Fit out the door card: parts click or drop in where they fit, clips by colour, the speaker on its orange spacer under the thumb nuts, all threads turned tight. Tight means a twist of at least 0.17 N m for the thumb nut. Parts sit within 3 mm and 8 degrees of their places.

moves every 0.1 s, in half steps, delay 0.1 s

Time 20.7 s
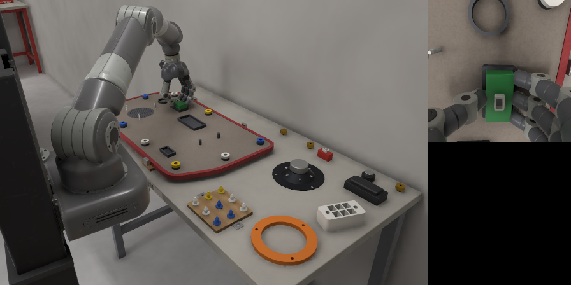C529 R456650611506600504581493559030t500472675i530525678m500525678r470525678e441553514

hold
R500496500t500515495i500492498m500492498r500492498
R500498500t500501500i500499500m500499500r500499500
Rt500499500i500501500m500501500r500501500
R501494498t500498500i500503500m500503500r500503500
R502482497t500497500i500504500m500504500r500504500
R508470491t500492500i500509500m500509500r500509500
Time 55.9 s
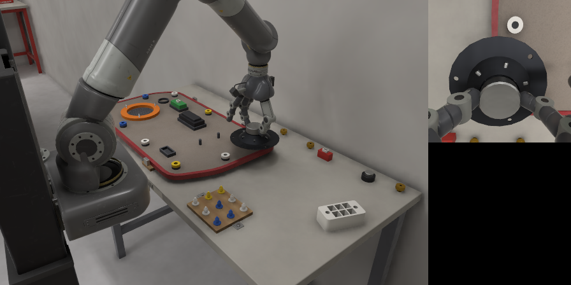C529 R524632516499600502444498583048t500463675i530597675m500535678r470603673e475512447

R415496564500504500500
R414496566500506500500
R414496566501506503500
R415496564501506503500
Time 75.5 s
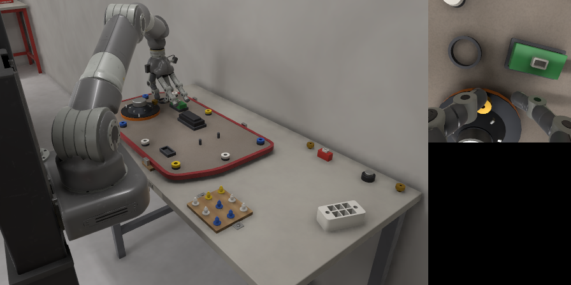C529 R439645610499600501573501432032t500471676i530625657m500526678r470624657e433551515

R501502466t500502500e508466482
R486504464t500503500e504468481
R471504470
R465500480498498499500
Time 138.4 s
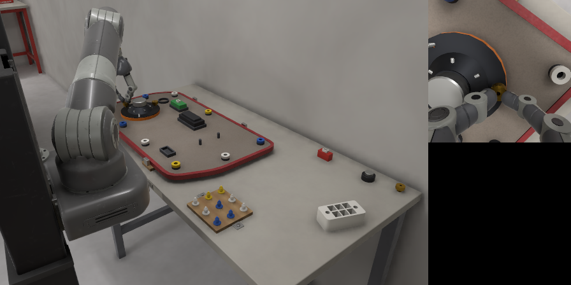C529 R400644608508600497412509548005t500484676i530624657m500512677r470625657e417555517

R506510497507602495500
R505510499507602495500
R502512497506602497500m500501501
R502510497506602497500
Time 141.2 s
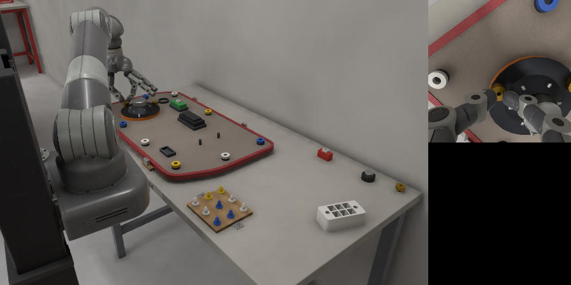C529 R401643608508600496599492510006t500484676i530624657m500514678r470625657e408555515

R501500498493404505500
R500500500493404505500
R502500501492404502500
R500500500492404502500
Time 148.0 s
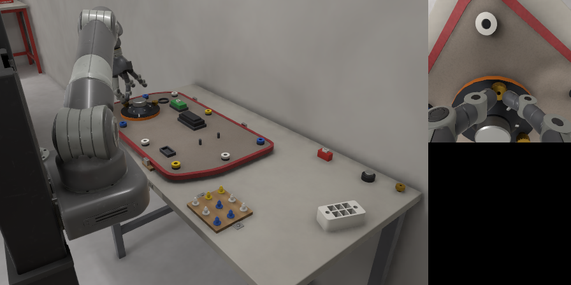C529 R400644608509599496523502597006t500484676i530624657m500514678r470625657e414555516

R503498499491404504500
R498500499491404504500
R500500500494404503500
R501500498494404503500
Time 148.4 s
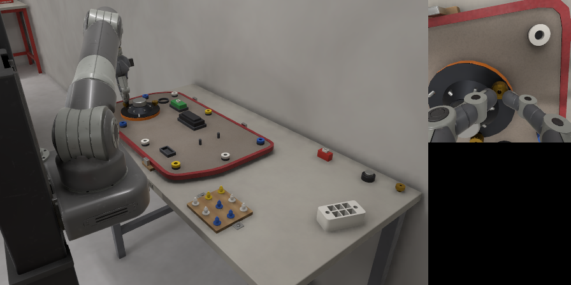C529 R400643608509600496450508586006t500484676i530624657m500513678r470625657e417556517

R501500498491402504500
R500500500491402504500
R500500500492404502500
R501500498492404502500
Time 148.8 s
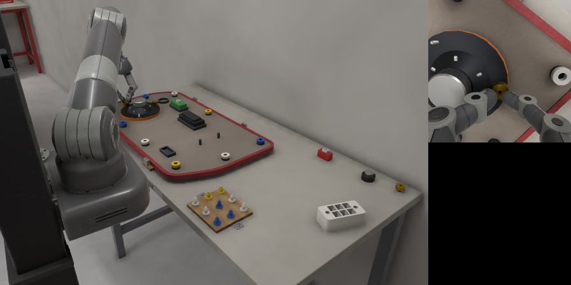C529 R401643608508600497404509527006t500484676i530624657m500513678r470625657e420555517

R500500500492404502500
R500502500491404504500e516510504
R501502498491402504500e533516507
R500502500494406503500e538520510
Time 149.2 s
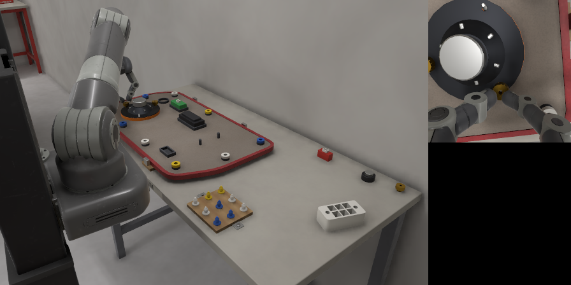C529 R400643608508600497412506453005t500484676i530624657m500513678r470625657e422556517

R502508501496444502500
R500514500498494499500m500502501
R501516498502544497500e483498497
R502514501506580497500e472488496
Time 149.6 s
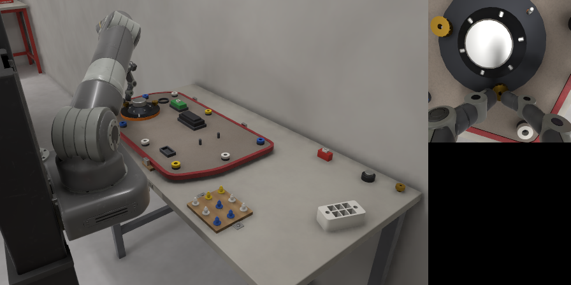C529 R400644608508600497439503421004t500484676i530624657m500511677r470625657e427559518

R503512502507596495500m500505503e475492495
R503512502507598495500m500506503
R503512502509598496500m500506504
R503512502509598496500m500507504
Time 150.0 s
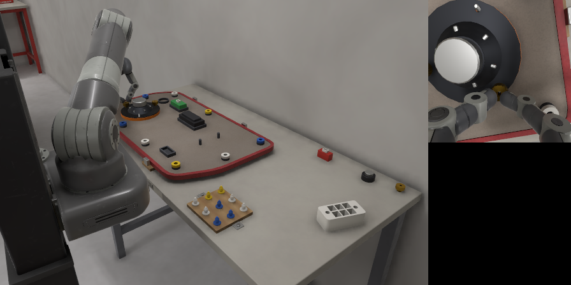C529 R400644608508600497403507476003t500484676i530624657m500510676r470625657e422557517

R502512501507598495500m500508505
R502512501506598497500
R503512499506598497500m500510505
R503512499507598495500
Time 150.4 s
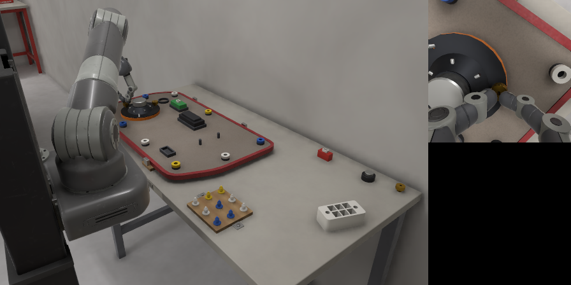C529 R400644608508600497413509549001t500484676i530624657m500509676r470625657e420556517

R502512501507598495500m500512505
R502512501507600495500m500513506
R503512502507602495500m500514506
R502512501509602496500m500515506
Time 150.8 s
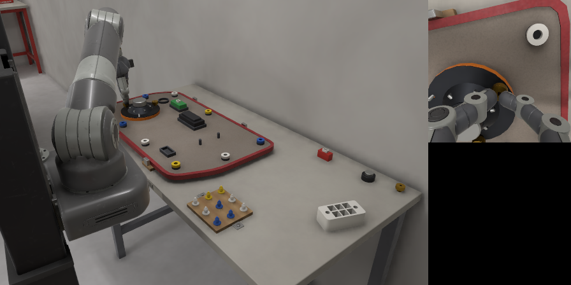C529 R400644608509600496471506595001t500484676i530624657m500509676r470625657e417556517

R502512501509602496500m500516506
R502512501507604495500m500517507
R502512501507604495500m500518507
R502512501507602495500m500519507
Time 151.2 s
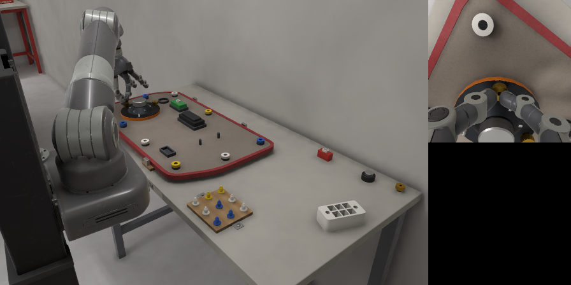C529 R400644608508600496547500588002t500484676i530624657m500509677r470625657e414556516

R503512502507602495500m500519507e496506500
R503514502509602496500m500520506
R506514501509602496500
R506514501507602495500m500520506
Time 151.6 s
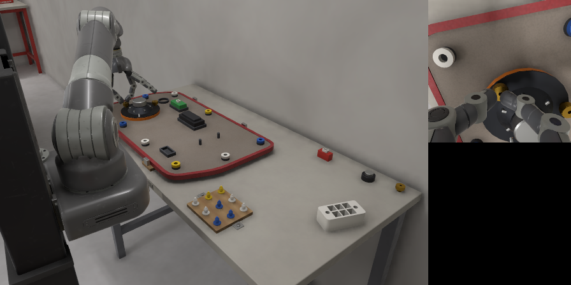C529 R400644608508600496595493529003t500484676i530624657m500511678r470625657e412555516

R506512501506604497500m500520506
R506512501506604497500
R507508499506582497500
R505502499504548498500
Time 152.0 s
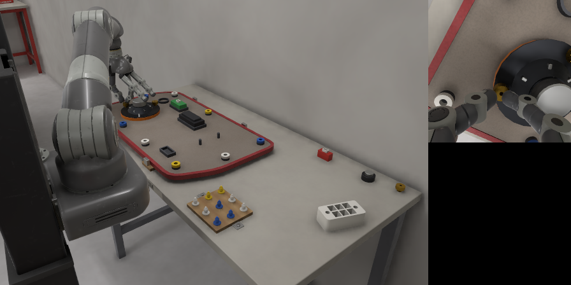C529 R400644608508600496588491453006t500484676i530624657m500514678r470625657e409555515

R504498498501522498500
Rm500499499
Rm500493497
R500498500m500491496
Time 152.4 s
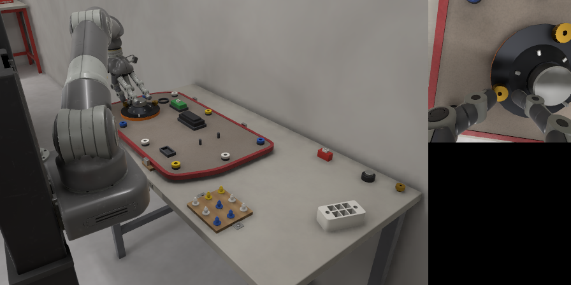C529 R400644608508600496575491435019t500484676i530624657m500527683r470625657e408555515

Rm500491497
Rm500493498
hold
R500498500
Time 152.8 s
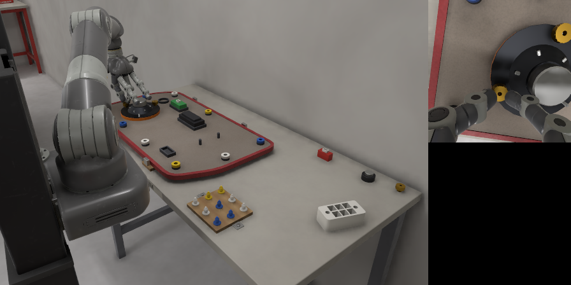C529 R400644608508600496575491435009t500484676i530624657m500516679r470625657e408555515

hold
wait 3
R503500499
hold
hold
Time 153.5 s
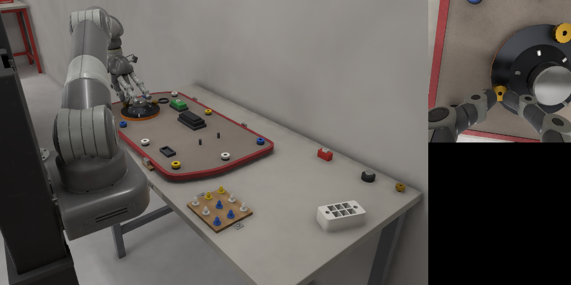C529 R400643608508600496575491435007t500484676i530624657m500514678r470625657e408555515

R500498500496458502500
R498498499494414503500
R500500500491402504500
R498500499491402504500
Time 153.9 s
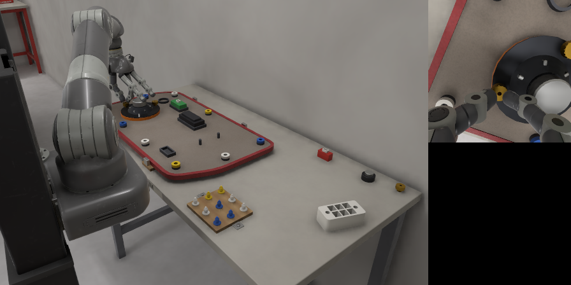C529 R401643608508600496592491463007t500484676i530624657m500514678r470625657e410555515

R500500500491402504500
R501500498491404504500
R501500498493404505500
R500500500494404503500
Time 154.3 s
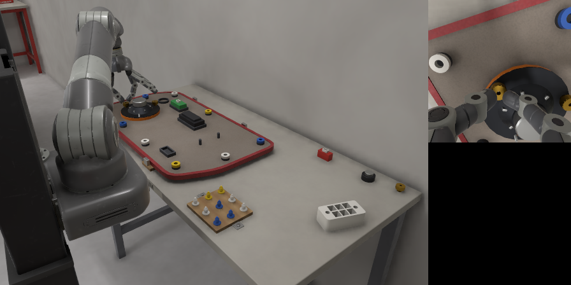C529 R400643608508600495593494537007t500484676i530624657m500514678r470625657e412556516

R501500498492404502500
R498500499491404504500
R500500500491404504500
R503500499491404504500
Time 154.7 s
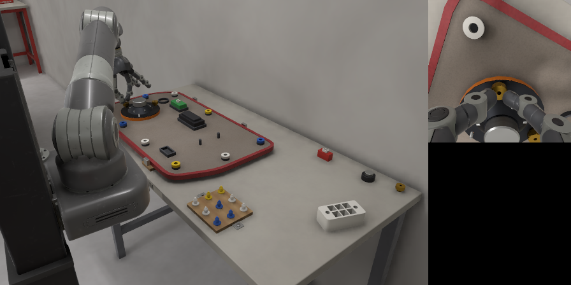C529 R400643608509600496541500591007t500484676i530624657m500514678r470625657e414556516

R501500498493404505500
R500500500494404503500
R501498498492404502500
R498498499491402504500
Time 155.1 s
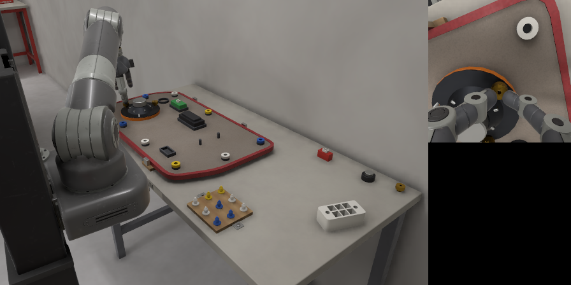C529 R401643608509600497467506594007t500484676i530624657m500514678r470625657e417555516

R500500500491404504500
R503500499492404502500
R500500500494404503500
R500500500493404505500e517504503
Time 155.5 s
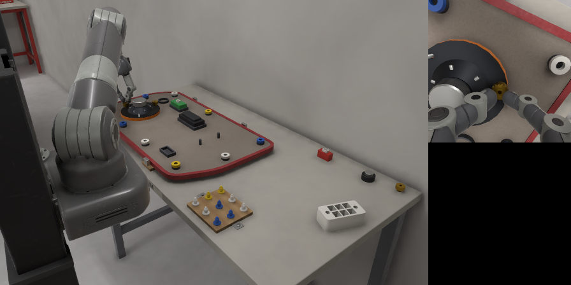C529 R401643608509600497411510545006t500484676i530624657m500514678r470625657e419556517

R501500498492404502500
R501500498492404502500
R498500499492404502500e518510505
R500500500491406504500
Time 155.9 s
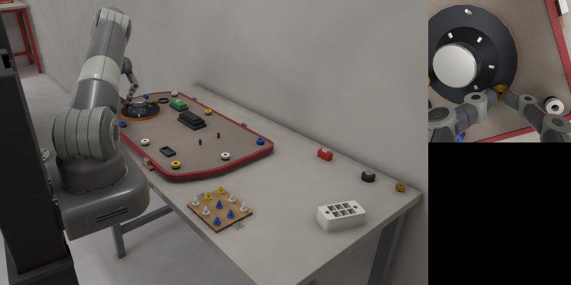C529 R401643608509600497405507471006t500484676i530624657m500514678r470625657e422556517

R503500502491410504500e520516505
R500506500496442502500
R500514500500486500500
R500516500504534498500
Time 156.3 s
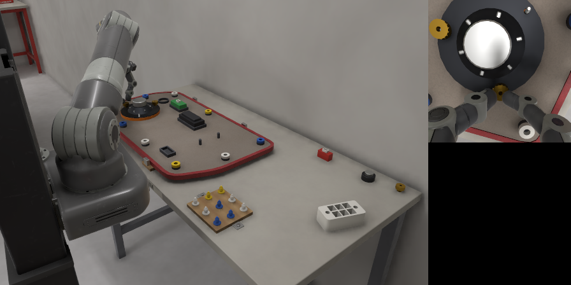C529 R400644608508600497439502420006t500484676i530624657m500513678r470625657e427558518

R502514501506574497500e482494499
R503512502506594497500
R503512502507598495500m500503503
R503512502507598495500
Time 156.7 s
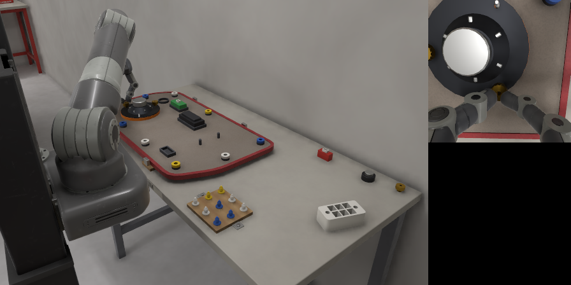C529 R400644608508600497411506455004t500484676i530624657m500511676r470625657e424557518

R504512500507598495500m500504503
R504512500507598495500m500505504
R504512500507598495500m500506504
R503512499507598495500
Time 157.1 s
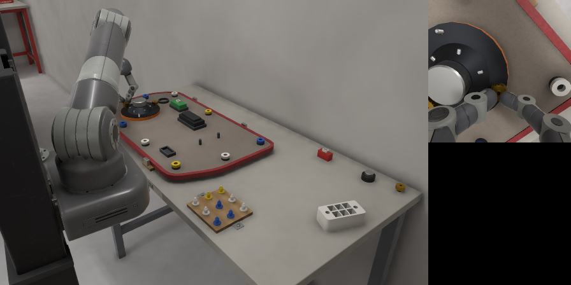C529 R400644608508600497405509529003t500484676i530624657m500511676r470625657e421557517

R503512499507598495500m500507504
R504512500507596495500m500509504
R504512500507598495500m500510505
R504512500507598495500m500511505
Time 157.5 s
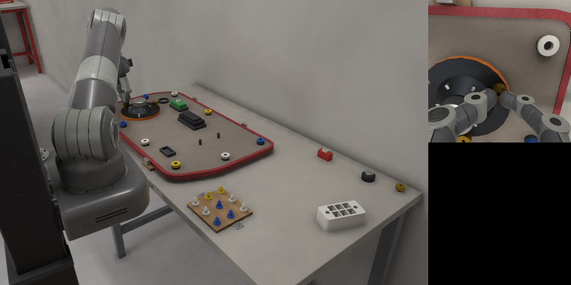C529 R400644608509600497449507586002t500484676i530624657m500510677r470625657e419556517

R504512500509600496500
R503512499509602496500m500512505
R503512499507602495500m500513505e495506501
R504512500507602495500m500513505
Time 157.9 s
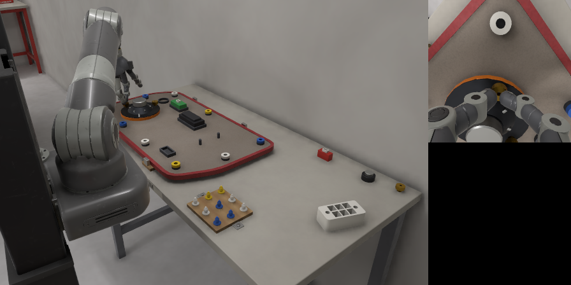C529 R400644608509600497523501597002t500484676i530624657m500510677r470625657e416555516

R504512500506602497500m500514505
R503512499506602497500
R502512501507604495500m500515505
R503512499507604495500
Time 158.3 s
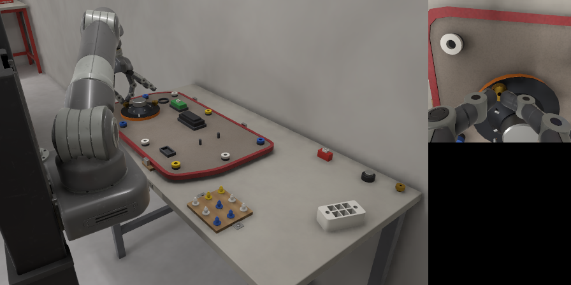C529 R400644608508600496585495553004t500484676i530624657m500511677r470625657e415556516

R504512500507602495500m500515505
R504512500509602496500
R505512499509602496500m500514505
R505508499506592497500m500514505
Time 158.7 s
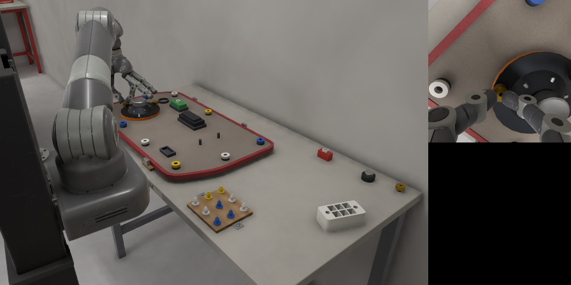C529 R400644608508600496597491477005t500484676i530624657m500513678r470625657e411555516

R504502498503560499500
R502496497500516500500
R501496498497462501500m500503501
R502496501494422503500m500495498
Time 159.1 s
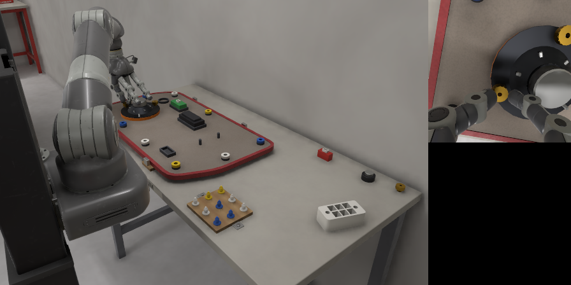C529 R400644608508600496578491438015t500484676i530624657m500523682r470625657e410555515

R500498500491408504500m500492497
R500500500492406502500m500492497
R498500499494406503500
R498500499493406505500m500497499
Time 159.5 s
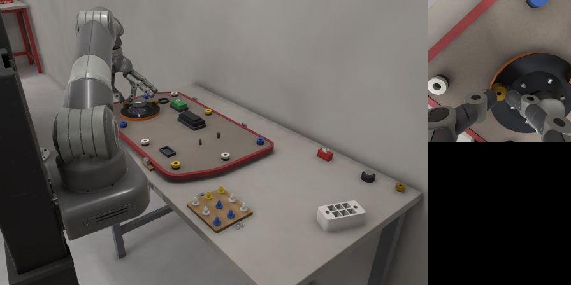C529 R401644608509600495600491500009t500484676i530624657m500517679r470625657e412555516

R500500500491406504500
R500500500491406504500
R501500498493408505500
R503498499494408503500
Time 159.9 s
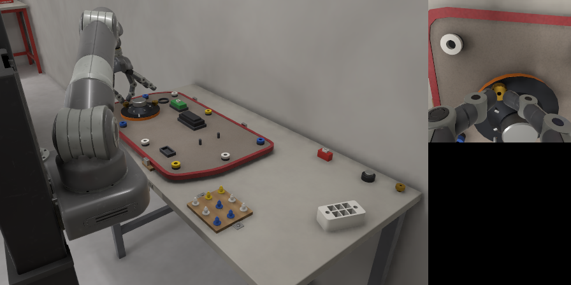C529 R400644608509600495573497568007t500484676i530624657m500514679r470625657e414556516

R503498499492408502500
R500500500492408502500
R500502500491408504500e518506501
R501500498494420503500
